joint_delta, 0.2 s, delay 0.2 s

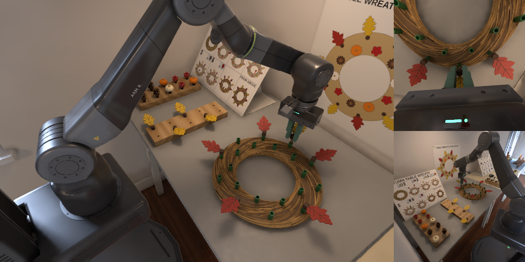R joints 18 54 62 -1 63 156, 645 -267 85, 0 -1 -100, -11 99 -1, 13. Torso joints 425. Base. Camera 71 -503 618, 46 58 -67, 77 -64 -3

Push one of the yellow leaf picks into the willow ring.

R501508503500489500497 B500500500
